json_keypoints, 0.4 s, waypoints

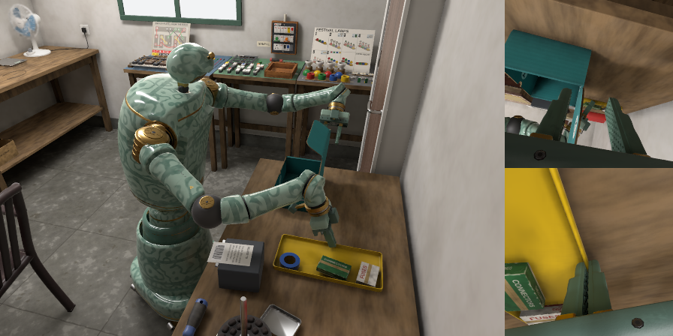R 698 -282 21, 40 -3 -92, 4 100 -1, 2. L 652 181 125, -5 -75 -66, 100 -4 -3, 40. Base. Camera 663 -1121 794, -21 82 -53, 97 24 0
{"right": {"points": [650.3, -279.0, 130.6, 697.6, -293.6, 20.7, 698.4, -271.4, 20.4]}, "left": {"points": [658.0, 270.2, 204.5, 682.3, 179.3, 124.1, 622.1, 181.8, 125.8]}, "base": [0.0, 0.0, 0.000]}

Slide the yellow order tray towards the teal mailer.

{"right": {"points": [650.0, -276.9, 130.8, 697.4, -290.1, 20.9, 698.1, -270.1, 20.6]}, "left": {"points": [657.9, 270.0, 204.6, 682.2, 179.2, 124.2, 622.0, 181.6, 125.9]}, "base": [-0.1, 0.0, 0.000]}
